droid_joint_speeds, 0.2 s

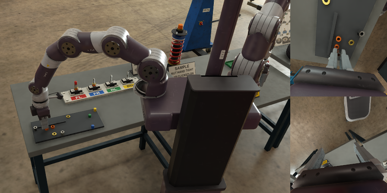R joints 40 17 21 127 0 14 -40, 268 -364 229, 0 0 -100, 0 100 0, 94. L joints 75 63 25 63 -1 29 37, 176 637 50, 0 0 -100, -93 -38 0, 14. Torso joints 889. Base. Camera -859 378 1013, 78 -15 -60, -12 -99 9

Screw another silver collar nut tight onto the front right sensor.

[0.00, -0.01, 0.00, 0.01, 0.00, 0.00, 0.00, 0.00, -0.46, -0.33, 0.18, 0.34, 0.04, -0.21, 0.98, 0.91, 0.000, 0.000, 0.000, 0.00]
